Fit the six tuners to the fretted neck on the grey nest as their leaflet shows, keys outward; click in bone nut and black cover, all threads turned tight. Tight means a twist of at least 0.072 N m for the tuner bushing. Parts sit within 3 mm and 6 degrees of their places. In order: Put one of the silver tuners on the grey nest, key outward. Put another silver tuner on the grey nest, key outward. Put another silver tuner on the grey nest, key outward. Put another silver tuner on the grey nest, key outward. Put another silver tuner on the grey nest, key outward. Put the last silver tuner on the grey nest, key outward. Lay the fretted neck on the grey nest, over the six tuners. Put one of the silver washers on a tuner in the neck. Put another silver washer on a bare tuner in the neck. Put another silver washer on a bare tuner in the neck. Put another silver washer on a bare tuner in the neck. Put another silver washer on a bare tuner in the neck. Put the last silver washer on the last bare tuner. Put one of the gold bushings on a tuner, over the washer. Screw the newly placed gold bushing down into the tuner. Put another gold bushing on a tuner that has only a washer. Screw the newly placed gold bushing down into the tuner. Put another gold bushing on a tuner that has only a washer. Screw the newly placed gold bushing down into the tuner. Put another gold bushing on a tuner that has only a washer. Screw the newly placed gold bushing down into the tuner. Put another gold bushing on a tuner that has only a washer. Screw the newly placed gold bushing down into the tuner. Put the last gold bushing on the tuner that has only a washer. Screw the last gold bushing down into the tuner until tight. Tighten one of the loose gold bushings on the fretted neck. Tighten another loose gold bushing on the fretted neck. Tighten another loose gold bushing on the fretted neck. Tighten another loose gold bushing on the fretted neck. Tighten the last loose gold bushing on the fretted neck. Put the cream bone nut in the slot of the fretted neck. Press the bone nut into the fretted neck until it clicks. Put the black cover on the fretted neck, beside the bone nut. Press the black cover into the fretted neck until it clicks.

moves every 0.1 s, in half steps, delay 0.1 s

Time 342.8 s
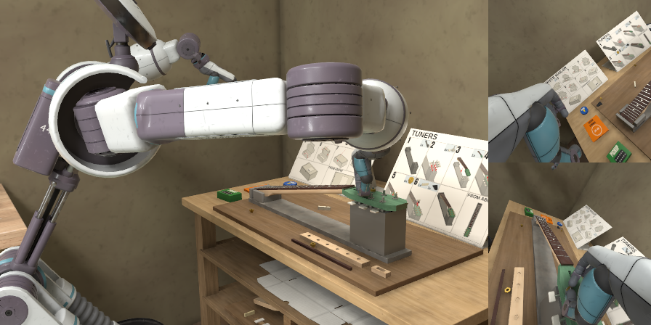C513 R575597574501600507514493599000t525544633i527572635m509554589e530521444 L478553721500600500407500464042t522484647i521399648m509445593e343530716

R498500498500552500500t500505498m500500496
R498502498500550498500i500495498m500500496
R498502498500548498500t501506497i501494497m500500496
R498502498498550498500
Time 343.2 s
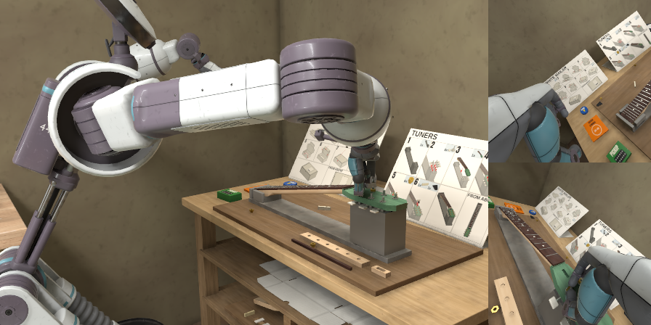C513 R575597574503600507549493587000t524544633i527572635m509554584e528513443 L478553721500600500407500464042t522484647i521399648m509445593e343529716

R498502498498556498500t500507497i501493497m500501497
R498500500498562498500e514502521
R498500500500570498500t500507497m500501497
R498500500498580498500e531496553
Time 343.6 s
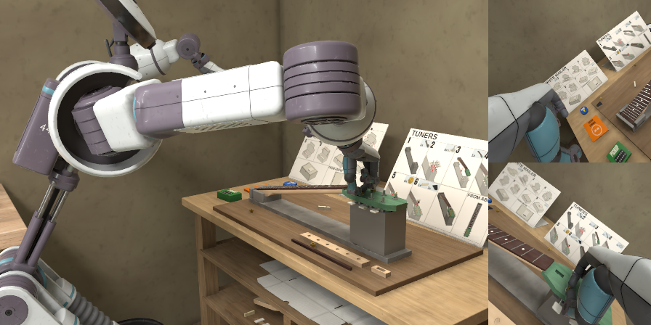C513 R575597573505600505580493559000t524544633i527572636m509555580e529514445 L478552721500600500407500464042t522484647i521399648m509445593e343529716

R496500500498588498500
R496502502496596498500e549490605
R496502502496600500500e548490617
R498500504496602500500 Le500502500
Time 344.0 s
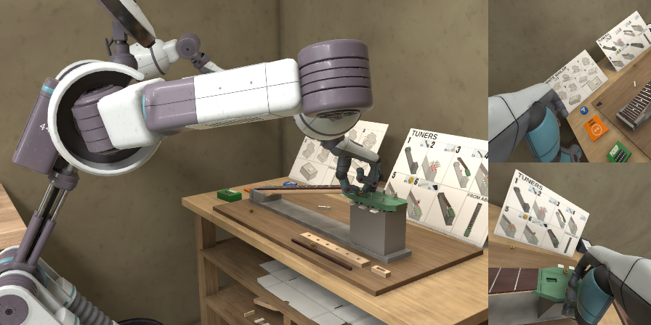C513 R574597573507600501600493497000t524545633i527572636m509556579e537513459 L478552721500600500407500464042t522484647i521399648m509445593e343529716

R496500502494592499500t501504498i501495497
R498500504494556499500t500501500i500499500
R498504500494508501500t500499500i500501500
R500500498496454502500i500501500
